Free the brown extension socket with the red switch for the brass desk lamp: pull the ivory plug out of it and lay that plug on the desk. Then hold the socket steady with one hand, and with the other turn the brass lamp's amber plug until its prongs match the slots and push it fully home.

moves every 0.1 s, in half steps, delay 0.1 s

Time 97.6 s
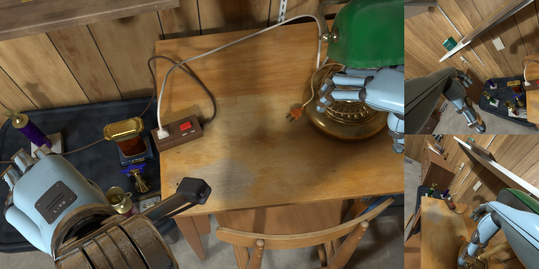C563 R554642324500600500422500563108t516523626i525655627m507655627r489656622l472656603e655622292 L454617285500600500577500437108t516477626i525345627m507345627r489344622l472344603e498624211

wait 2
Rr500488503l500497502
Rr499453501l502470515
Ri501500500r500422477l507429508
Rr502428450l509415471
Rr502461454l504445448
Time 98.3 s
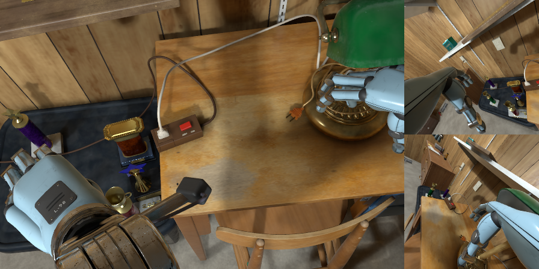C563 R554642324500600500422500563108t516523626i525655627m507655627r488602620l475617619e655622292 L454617285500600500577500437108t516477626i525345627m507345627r489344622l472344603e498624211

Rr502489475l501481460
Rl500499482
Rt500499499r500499497l501499494
Rt500500499r500500498l501500496
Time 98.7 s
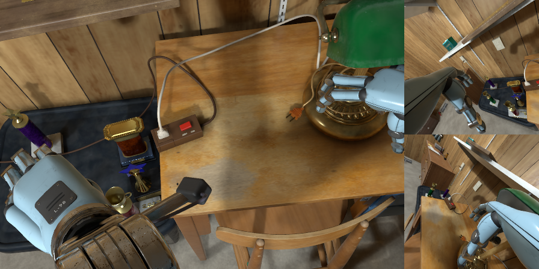C563 R554642324500600500422500563108t516523627i526655627m507655627r491563573l479561567e655622292 L454617285500600500577500437108t516477626i525345627m507345627r489344622l472344603e498624211

hold
Rt500499500 Li499500500m500502500
Rl501500499 Li497500500m499522502r500512503l500503502
Li494500500m498556492r499548501l502530515
Li493500500m500571471r500578477l507571508
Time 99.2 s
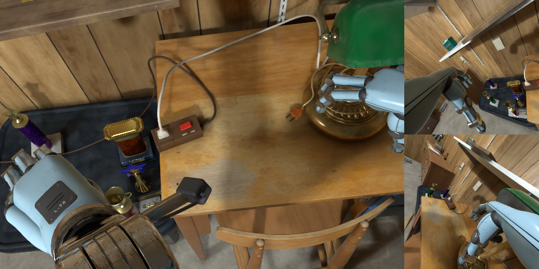C563 R554642324500600500422500563108t516524626i526655627m507655627r491563571l479561564e655622292 L454617285500600500577500437108t516477626i524345627m506347627r489345623l472344603e498624211

Li495500500m502556455r502572450l509585471
Lr502538454l504555448
Lr501510479l501518460
Lm500502495r501501497l500501482
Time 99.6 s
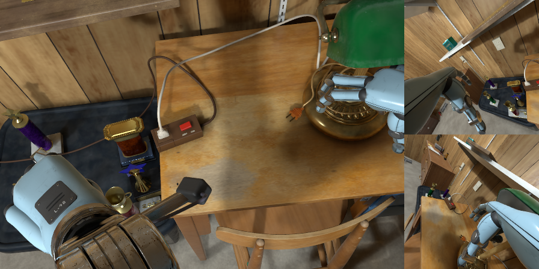C563 R554642324500600500422500563108t516523626i526655627m507655627r491563571l479561563e655622292 L454617285500600500577500437076t516478627i517345627m507427591r489433587l479433595e498624211

Lm500501498r500501497l501501493
Lr500501497
Rt500501500i500499500m500499500 Lt500499500i500502500r500501496l501500498
R491506494t500508502i500488500m500488500 L501504507503502497500t500492501i500512500r500500498e496500496
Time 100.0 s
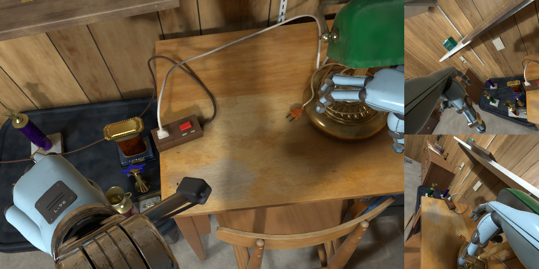C563 R554642324500600500422500563108t516523626i526655627m507655627r491563571l479561563e655622292 L454617285500600500577500437073t516477626i516345627m507431582r490437574l479439564e498624211

R476516487t500510502 L503510517508504491500t500490502i500512500e491498489
R456526482t500510500i500488500m500488500 L503518528514504486500t500489500i500512500e497500492
R438536475t500511499i500488500m500488500 L503526540518506481500t500487500i500512500e506506497
R425536482499504501500t500510499i500488500m500488500 L505530547521510479500i500512500e500506494
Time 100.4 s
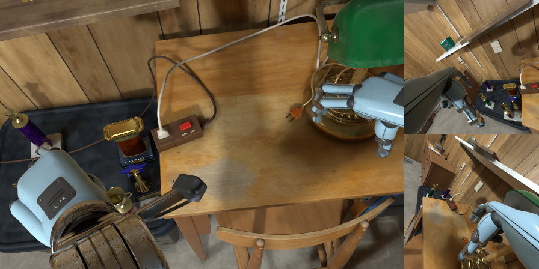C563 R549646322500600500422500563093t516533628i526642627m506642627r491563571l479561563e650626292 L454619289506600506576499435056t516467628i517358627m507431581r490437573l479439563e498624209

R417530499497508503500i500495500m500495500 L506532548521510479500i500512500e504506496
R411518519497514506500t500505498i500497500m500497500 L507532549522508477500i500512500e504506496
R411504539496520507500t500504499 L509532551524508476500t500496499i499512500e500504494
R413496549494522509500t500505500 L506534551522510477500t500491500i500512500e504504499
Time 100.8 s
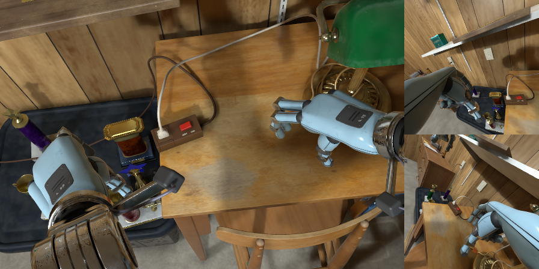C563 R531653321498600499427500568073t516543628i526632627m506632627r491563571l479561563e630635293 L457626301524595520571497430039t516458628i517375627m507431581r490437573l479439563e498624209

R414494553494522509500t500502500i500499500m500498500 L506534551524510479500t500488500i500505500e501500499
R416494554496522510500t500505501i500496500m500496500r500500497l501500497 L509534551525508477500t500488500i500504500e501500501
R416494554496522510500t500502500i500498500m500499500r499500500l501500499 L507534549524508476500t500488499e504498510
R416494554497522509500t500501500i500501500m500501500r500500501l501500501 L506532551522508477500t500488499e497492511
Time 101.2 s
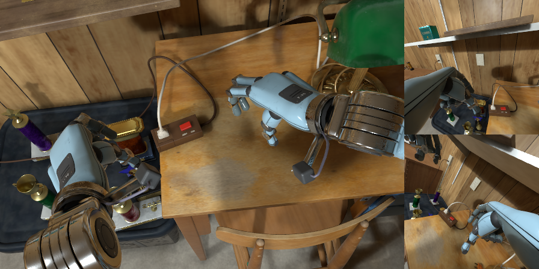C563 R511652333492600495439500579066t516547628i526629627m506629627r491563570l479561562e607637296 L459633313542585532565497424023t517447628i516385627m507430582r490437573l479439563e498624209

R416494557497524509500 L507532549521508479500t499499500i500503500m500501499r500500498l501500499e494488514
R417496556496524510500 L505528541518506481500t499500500i501503500m500501496r500500496l501500497e494486514
R421494551496522510500 L504520532515504487500t499499500i500501500m500501500r500500499l501500500e493484513
R434494544497518509500 L503514520510502493500t499496500i500501500m501501497r500500498l500500499e494490506
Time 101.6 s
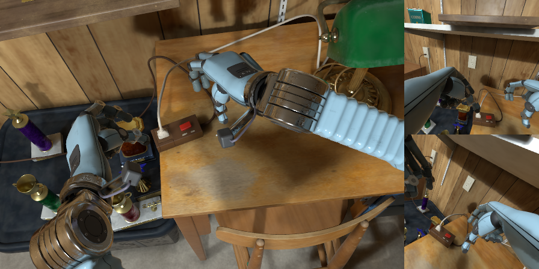C563 R494651343487599493452500588065t516548628i526630627m506630627r491563571l480561563e586632298 L461639323556572540560498420015t517441627i516388627m507431581r491437572l480439562e497621213

R448496533499514507500 Lm501501496r500500497l500500498
R468498521499510504500 Lt499496499i500498500m500501500r500499501l501500502
Lt499501500i500499500
Lt499500500i500501500m500501498r500500499l501500500
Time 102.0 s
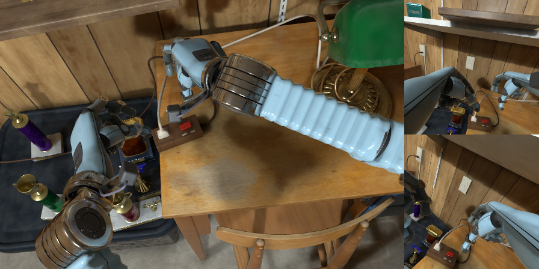C563 R479650352482598492463501593066t516548628i526630627m506630627r491563571l480561563e572625298 L461641327560567543559500419012t517438627i516389627m507431581r491437569l479439560e496620213

Li500501500m501500500r499500500l500500501
R501500501501500501500 Lt499498500i500501500m501501497r499500498l500500498
Li500501500m501501496r500500497l501500497
Lm500501496r500500496
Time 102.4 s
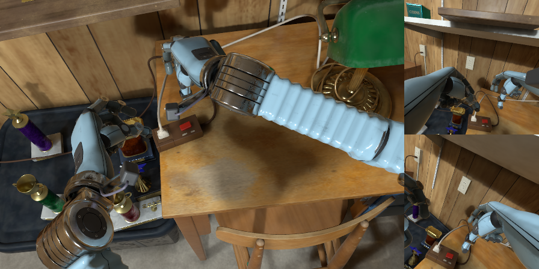C563 R479650352481598492464500593066t516548628i526630627m506630627r491563571l480561563e572625298 L461641327560567543559500419011t518438628i516389627m507431581r490437571l479439562e496620213

R500508500e496512493 L500508500r500500496l501500497e501508501
R500522500e491530486 L500524500t499498499i500497500m500500501r500500503l500500502e501524501
R500538500e490546485 L500538500r500500503l500500502e501542501
R500548500e491554486 L500546500t499499499i500498500l500500502e501550501
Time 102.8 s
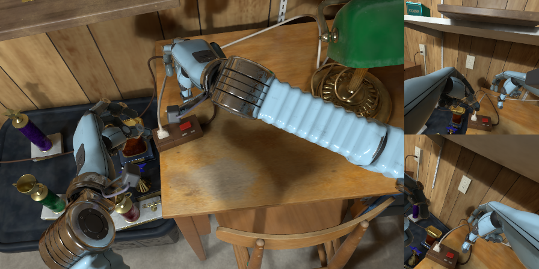C563 R479653352481598492464500593066t516548628i526630627m506630627r491563571l480561563e572628296 L462644327560567543558500419010t518436627i516389627m506431581r491438568l479439558e496622214

R501552501e493554484 L501552499r500499502l501500502e501550501
R501546499500500500500e493550487 L500546497e500546500
R501540499e493546493 L500538500e497544500
R501536499e493546496 L500534500499500499500t499500500l501500501e496544501
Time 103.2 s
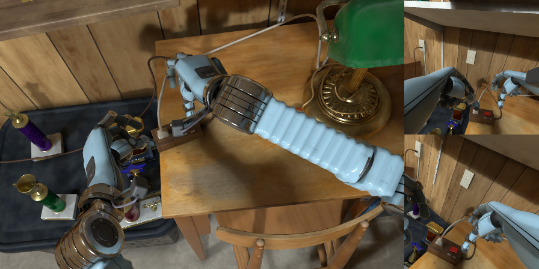C563 R479663352481598492464500593066t516548628i526630627m506630627r491563571l480561563e570640293 L462654327560567543559500419010t517436627i516387627m507431581r491437571l479439561e497633214

R500536500e493546496 L500536500e496546501
R500540500e493548493 L500540500e497548500
R500540500e493548493 L500540500e496548499
R500538500e493548493 L500538500e496548499
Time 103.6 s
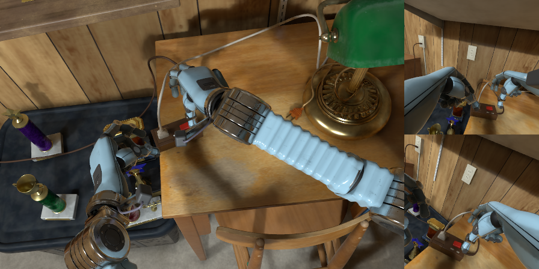C563 R479673352481598492464500593066t516548628i526630627m506630627r491563571l480561563e569651292 L461663327561567543559499419011t517436627i516387627m507431581r491437572l480439562e496644214

R499536499e490548493 L501536499e496548499
R501536499e491548492 L501536499e496550499
R503532500e489548492 L500532500e496548499
R501524499e486546492 L500522500e493546499
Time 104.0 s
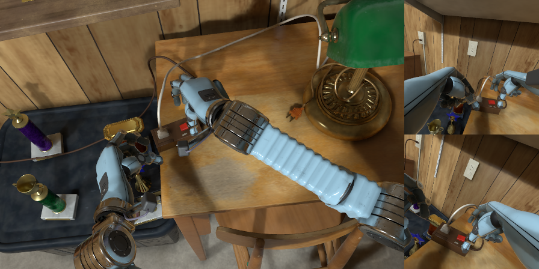C563 R479681352481598492464500593066t516548628i526630627m506630627r491563571l480561563e567662290 L461672327561567543559499419011t517436627i516387627m507431581r491437572l480439562e495654214

Re486528492 L500508500501500501500e494530497
hold
R500496500 L501496499
hold
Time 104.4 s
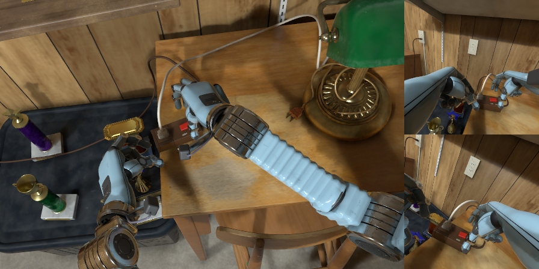C563 R479684352480598492464500593066t516548628i526630627m506630627r491563571l480561563e565668288 L461675327560567543559500419011t517436627i516387627m507431581r491437572l480439562e494661213

hold
R499504499t500501500i500499500m500499500
R493512496e503500503
R486524492500502500500e506498511
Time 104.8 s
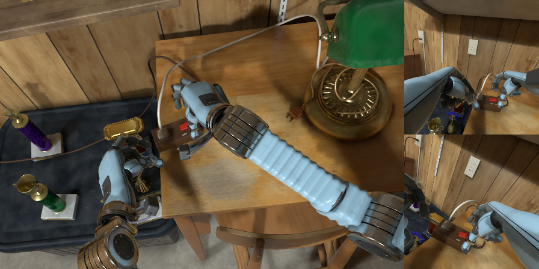C563 R479684352481598492464500593065t516548628i526630627m506630627r491563571l480561563e565668288 L461675327560567543559500419011t517436627i516387627m507431581r491437572l480439562e494661213

R482532490e507496516
R480532492e504494516
R484528493t500503500i500497500m500497500r499500499l500500498e506494517 Lr499500500
R489524494r499500500l500500499e506494517
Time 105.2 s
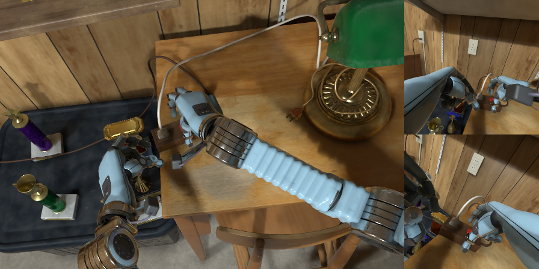C563 R475691350481598492465500594064t516549628i526629627m506629627r491563571l480561563e566667291 L461675327560567543559500419011t517436627i516387627m507431581r491437572l480439562e494661213

R494516497t500505500i500496500m500496500r500500499l501500498e504496510
Rr500500497l501500497e503500503
Rt499500500i500501500m501500500r500500501l501500501
Rt500499500i500495500
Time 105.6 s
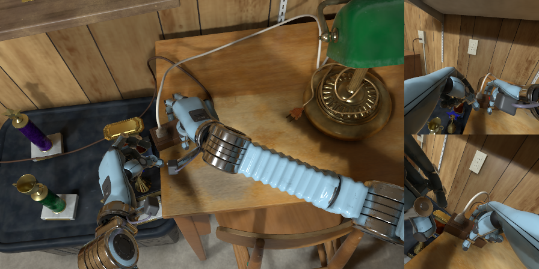C563 R473694350481598493464500593056t516553628i526625627m506625627r491563569l479561560e566666294 L461675327560567543559500419011t517436627i516387627m507431581r490437572l479439562e494661213

hold
Ri500499500
Rt500508500i499497500m499495500r500500498l501500498
Rt500516500i499492500m499489499r500500496l501500496
Rt501522498i499486499m499486498
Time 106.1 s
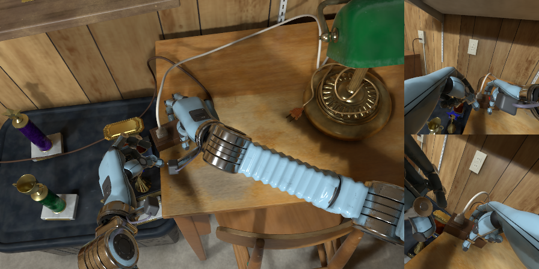C563 R473694350481598492464500593056t516552628i526623627m507626627r491563572l479561563e567666294 L461675327560567543559500419011t517436627i516387627m507431581r490437572l479439562e494661213

Rr500500496l501500496
Rt501518497i499484498m500485497r500500496l501500497
Rm500484497r499500496l501500497
Rr499500496l500500497 Lm499500500
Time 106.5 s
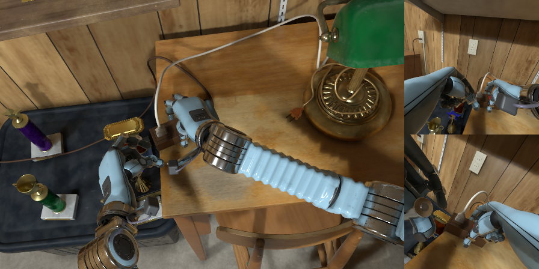C563 R473694350480598493464500593047t516560628i526623628m507624628r491562566l479561557e567666294 L461675327560567543559500419011t517436627i516387627m507431581r490437572l479439562e494661213

Rr499500496l500500497
hold
Rr500501497l500501497
hold
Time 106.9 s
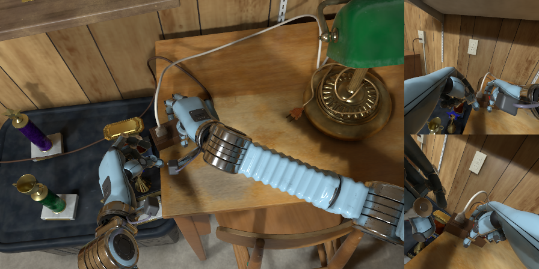C563 R473694350480598493464500593047t516560628i526623628m507624628r491562562l479561554e567666294 L461675327560567543559500419011t517436627i516387627m506430581r490437572l479439562e494661213

hold
R510500496500494500500r499502499l501500498 Lm501501500
R520500491500488500500
R528498488500484500500
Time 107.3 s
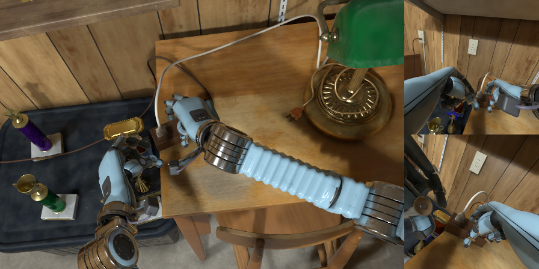C563 R474694349481598493463500593047t516560628i526623628m507624628r491563559l478562552e568667294 L461675327560567543559500419011t517436627i516387627m506431581r490437572l479439562e494661213

R532498487500482500500t500517498r500502499
R531498486500480500500
R530498487499480499500
R525500489499482499500
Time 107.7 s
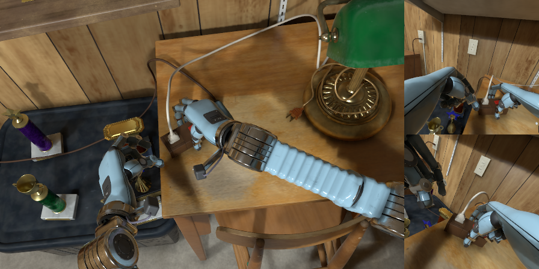C563 R480694347482598491450499587046t516561628i526623628m507624628r490565558l478562551e578671295 L461675327560567543559500419011t517436627i516387627m506431581r490437572l479439562e494661213

R523502491500486500500
R514506494
R504510499
R501510499
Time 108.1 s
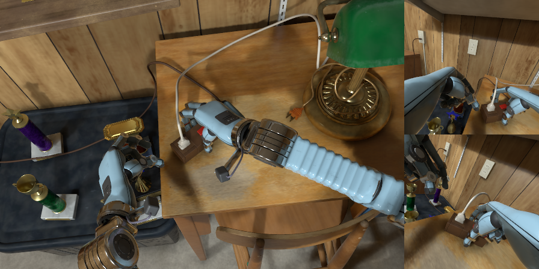C563 R485694345483598489442499581046t516562629i526623628m507624628r490565558l478562550e585672296 L461675327560567543559500419011t517436627i516387627m506431581r490437572l479439562e494661213

R501510499
L501500501
hold
L501502501
L510510510t500498500i500503500m500500498r500500497l501500499
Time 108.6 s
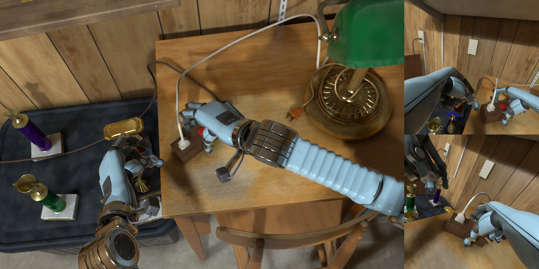C563 R485694345482598489442498581046t516561629i526623628m507624628r490565558l478562550e585672296 L462675327560567543559500419011t517436627i516387627m506431581r490437572l479439562e494661213

L523520520500496500500t500501500i500501500m500500501r500500499l501500500e509506503
L531528528500494500500t500498500i500502500m500500499r500500498l501500499e510508501
L533534529501494499500t500499500i500499500m500500501r500500501l501500501e510506504
L534534528501494499500e510504504
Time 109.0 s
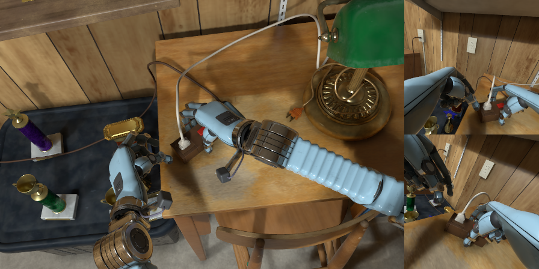C563 R485694345482598489442498581046t516562629i526623628m507624628r490565558l478562550e585672296 L466679331559567545560500420010t517436627i516389627m506431581r490437571l480439562e495662214

L531528525t499501500i500501500e507502504
L523524520500498500500t499499500i500503500m501501499r500500498l500500499e499498504
L516520515500498500500t499497499i500502500m501501500r500500499l500501500e494494503
L516516513t499498500i500502500m501501499r500500499l501500499e496494501
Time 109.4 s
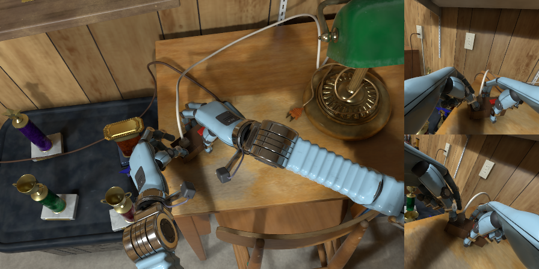C563 R485694345482598489442498581046t516561629i526623628m507624628r490565558l478562550e585672296 L473685336558566547563500422009t517435627i516389627m507431581r491437572l479439562e496662215

L514516511i500499500m500500501r500500501l501500501e499496504
L507510507t500499500i500499500
L503502503m499500500
hold
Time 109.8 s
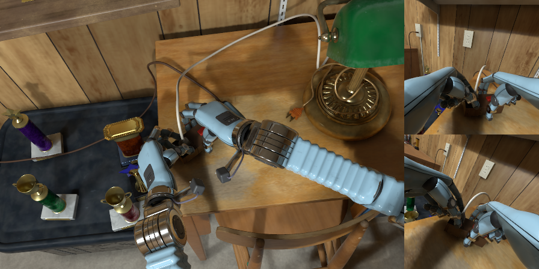C563 R485694345482598489442498581046t516561629i526623628m507624628r490565558l478562550e585672296 L475688339558566547563500422006t517433627i516390627m507431582r491437572l480439562e496661216

hold
Lt499498501i500505500
Lt499494499
Lt499494499i500505500
Li499500500m501500501
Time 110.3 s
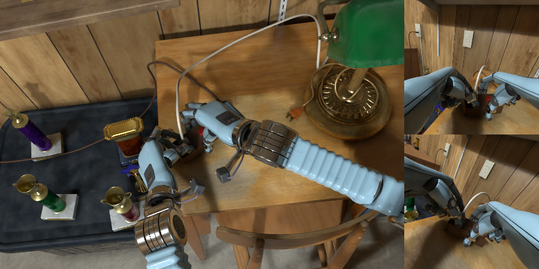C563 R485694345482598489442498581046t516561629i526623628m507624628r490565558l478562550e585672296 L475688339558566547563500422002t517430627i516392627m506431581r491437572l480439563e496661216

Rt502515497i498483498 Li499500500
Lt499498500i500500499
Lt499498501i501505499m500501499r500500499
Lt499494499i502512498m500501496r500500496l501500497
Lt499492497i502515497m501501496
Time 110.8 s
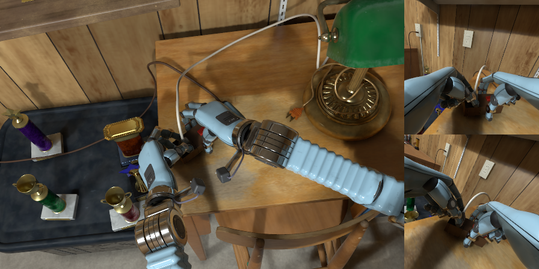C563 R485694345482598489442498581047t516560628i526623628m507624628r490565558l478562550e585672296 L475688339558566547563500422000t518428627i516391627m507432582r491437572l480439563e496661216

Lt499490497i502513497m501501496r500500496l501500496
R500510497 Lt499487496i502515496m501501496r499500496l501500497
Lt500484495i503518495m501501496r499500496l501500497
Lt500481494i504520494r499500496l500500497
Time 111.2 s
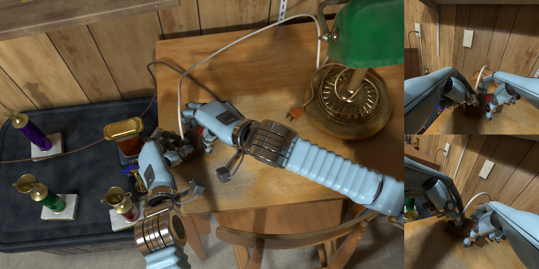C563 R485694345482598490442498581048t516560628i525623628m507624628r490565558l478562550e585672296 L475688338558567547563499422000t518428628i517397626m506434581r491438567l480439558e496661216

Lt500480493i504520493m501501496r500500496l500500497
R500500500500500500500 L500500500500500500500r500500496l500500497
Lm501501496r500500496l500500497
Li502519494r500499497l500499497
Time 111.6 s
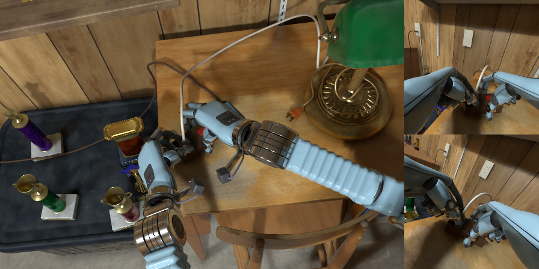C563 R485694345482598490442497581048t516560628i525623628m507624628r490565558l478562550e585672296 L475689338559567546563499422000t518428628i519399626m506434580r491438562l479439554e496661216

hold
L500500500r499498499
Lm501501496r499498499
Lr499498499l501500499
Lr499498499
hold
Lr500499499l500500499
Lr501499499l499500500
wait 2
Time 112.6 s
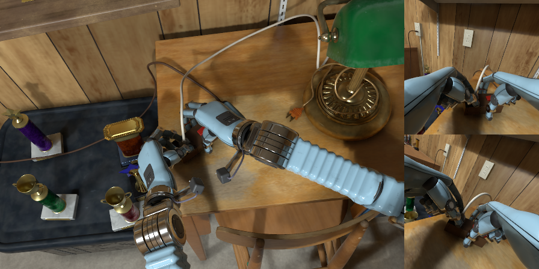C563 R485694345482598490442497581048t516560628i525623628m507624628r490565558l478562550e585672296 L475689338559567546563499422000t518428628i519399626m506433580r491435557l477438551e496661216

hold
hold
Ll501500500
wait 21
Lt500481492
hold
Rt500517498
hold
Lm501501496
Ll499500500
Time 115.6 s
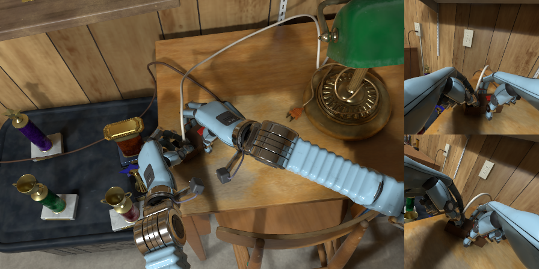C563 R485694345482598490442497581046t516561628i525623628m507624628r490565558l478562550e585672296 L475689338558567546563499422000t518428628i519399626m506435580r491435557l478438551e496661216

hold
hold
Ll501500500
hold
hold
hold
hold
hold
hold
hold
hold
Lm501501497
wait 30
Ll501500500
hold
hold
hold
hold
hold
hold
hold
hold
hold
hold
hold
hold
hold
Ll499500500
hold
Lt501481492
R500504500 Ll501500500
R500508500
L500494500
L500486500
L500478500
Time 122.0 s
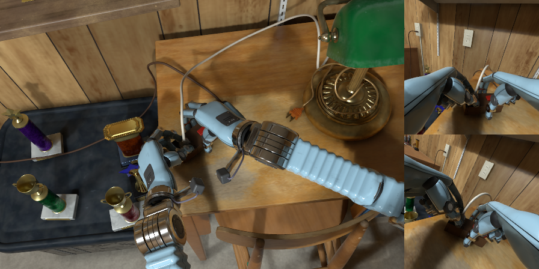C563 R485694345481598490442497581046t516561628i525623628m507624628r490565558l478562550e585672295 L475688338558567546563499422000t518428627i519399626m506436580r491435557l478438551e496661216

L500474500i502520493
L500474500t500480491i503524492
L500470500t500480490
L500468500
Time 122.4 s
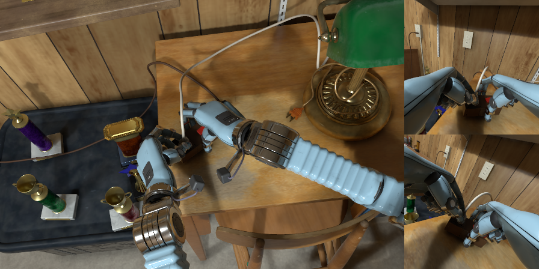C563 R484693345481598490441497581046t515561628i526623627m507624628r490565558l478562550e585672296 L475685338558567546563499422000t518423626i517400627m506436580r491435557l478438551e495661216

R504516501 L500466500t500481491i505526490m501501496r499500500l501500500
Rt502517497i498485499m499485497 L500464500
L500460500
L500462500
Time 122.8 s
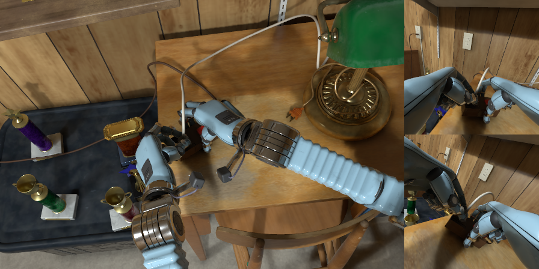C563 R484692344480597490441496581047t514560628i526622627m507623628r490565558l478562550e585672296 L475682338558567546563498422000t518423625i517399627m506436580r490435557l478438551e495660216

hold
hold
hold
L497470500
L497464500
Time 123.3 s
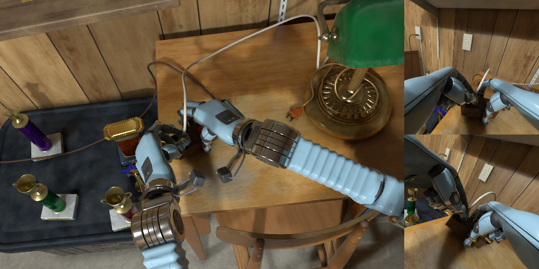C563 R484692344479597490441495580047t514560628i526622627m507623628r490565558l478562550e585672296 L476681338558567546563498422000t518422625i517399628m506435580r490435557l478438551e495660216

L499458501
L499456501
L497456500
L500486497
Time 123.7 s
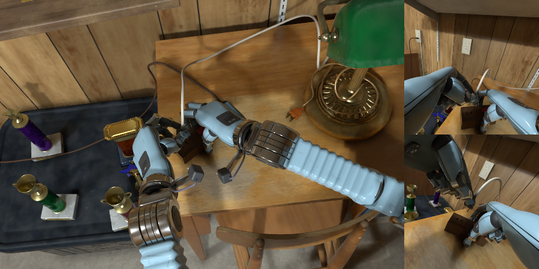C563 R485694345481598490441497581046t515561628i525623628m507624627r490565558l478562550e585672296 L476674339558567547563500422000t518423625i518399628m506436580r490435557l478438551e494659217

L500494500
hold
hold
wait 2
R504502499497494500500
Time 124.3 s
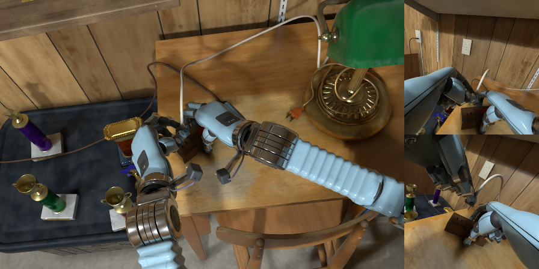C563 R485694345482598491442497581046t515561628i525623628m507624627r490565558l478562550e585672296 L476673339558567547563499422000t518423625i518399628m506436580r490435557l478438551e493658217

R508498494497486500500
R515496490497476500500
R521496487497466500500
R521496487499464501500
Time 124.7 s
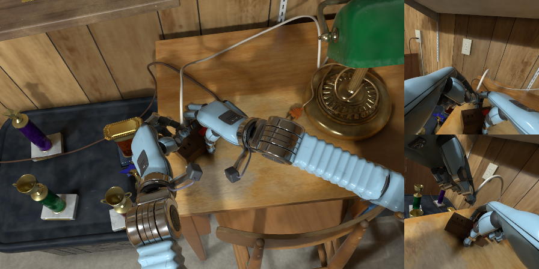C563 R486694344483598489436497577046t515561628i525623628m507624627r490565558l478562550e589672298 L476673339558567546563499422000t518422625i518399628m506436580r490435557l478438551e493658217

R520496486499464501500
R520498486497464500500
R521498487499464501500
R520498489499464501500
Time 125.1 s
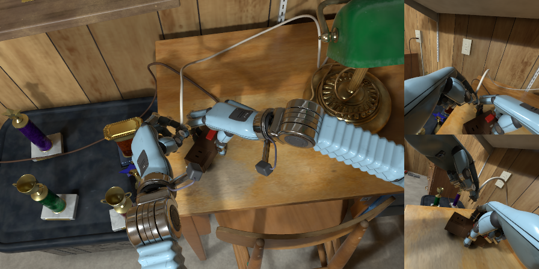C563 R491694340488598484416498554046t515561628i525623628m507624628r490565558l478562550e599668305 L476673339558567546563499422000t518423625i518399628m506436580r490435557l478438551e493658217

R518498487499462501500
R518498487499462501500
R521498487497464500500t500516498
R518496487497464500500
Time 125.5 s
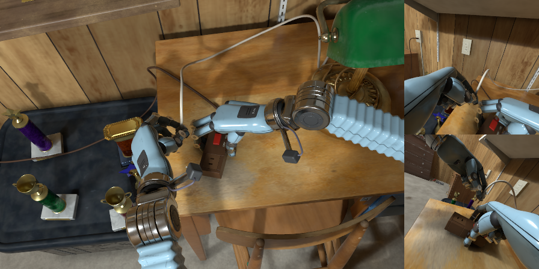C563 R496694338492598481404497528046t515561628i525623628m507624628r490565558l478562550e605663312 L476673339558567547563499422000t518422625i518399628m506436580r490435557l478438551e493658217

R518496487500464500500
R518498487500464500500
R518498487497464500500
R517498489497464500500
